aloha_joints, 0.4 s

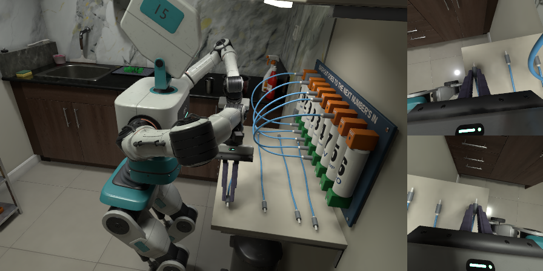R joints 125 41 -111 127 -73 102 -12, 340 -253 37, 3 -42 -91, -100 -2 -2, 13. L joints 131 35 -113 126 -68 97 -12, 337 227 48, 6 42 -91, 100 -5 4, 13. Torso joints 266. Base. Camera 326 -859 582, -10 87 -48, 99 14 4
[2.291, 0.604, -1.980, 2.202, -1.195, 1.698, -0.203, 0.10, 2.184, 0.713, -1.930, 2.214, -1.277, 1.782, -0.217, 0.10, 0.266, 0.000, 0.000, 0.000]

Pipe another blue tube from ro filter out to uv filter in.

[2.530, 0.714, -1.718, 2.305, -1.152, 1.731, -0.481, 0.05, 2.217, 0.724, -1.877, 2.279, -1.420, 1.730, -0.364, 0.05, 0.266, 0.000, 0.000, 0.000]
